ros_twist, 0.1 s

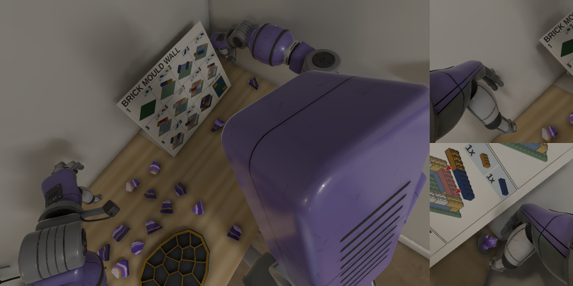R 684 -471 72, 15 -26 -95, 97 21 10, 32, tips 15 14 125, 15 79 125, 6 44 74, -10 40 66. L 540 210 279, 25 -4 -97, -95 17 -26, 74, tips 15 -2 124, 23 -91 125, 6 -91 125, -10 -40 66. Base. Camera 236 57 769, 24 -25 -94, -76 -65 -2

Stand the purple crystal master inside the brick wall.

right_twist: {linear: {x: 0.063, y: 0.005, z: -0.008}, angular: {x: -0.27, y: -0.16, z: 0.43}}
right_gripper: {position: 0.033}
right_thumb: {thumb_x: 0.000, thumb_y: 0.000, thumb_z: 0.000}
right_index: {index_x: 0.000, index_y: 0.000, index_z: 0.000}
right_middle: {middle_x: 0.000, middle_y: 0.000, middle_z: 0.000}
right_ring: {ring_x: 0.000, ring_y: 0.000, ring_z: 0.000}
left_twist: {linear: {x: 0.000, y: 0.000, z: 0.000}, angular: {x: 0.00, y: 0.00, z: 0.00}}
left_gripper: {position: 0.074}
left_thumb: {thumb_x: 0.000, thumb_y: 0.000, thumb_z: 0.000}
left_index: {index_x: 0.000, index_y: 0.000, index_z: 0.000}
left_middle: {middle_x: 0.000, middle_y: 0.000, middle_z: 0.000}
left_ring: {ring_x: 0.000, ring_y: 0.000, ring_z: 0.000}
cmd_vel: {linear: {x: 0.000, y: 0.000}, angular: {z: 0.00}}
